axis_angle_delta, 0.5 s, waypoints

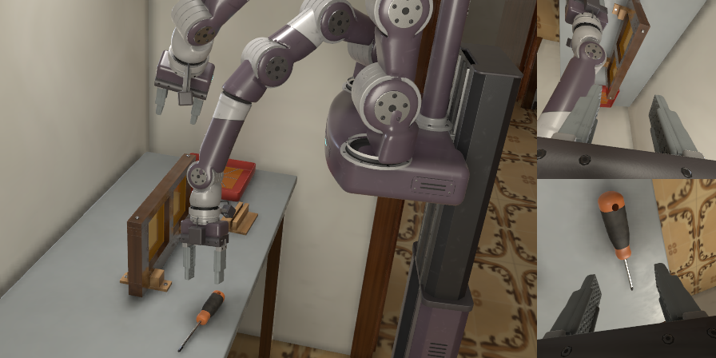R 381 115 110, -9 31 -95, -95 26 17, 62. L 439 146 499, 22 -44 -87, 97 9 21, 55. Base. Camera 174 1267 928, 7 -90 -44, -99 -11 8

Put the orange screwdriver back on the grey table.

right position: 0.1 -0.1 3.9; rotation: -0.48 0.88 0.07 0.6; gripper: 6.5
left position: 0.0 0.0 0.0; rotation: 0.93 -0.29 -0.20 0.1
base: 0.0 0.0 0.0
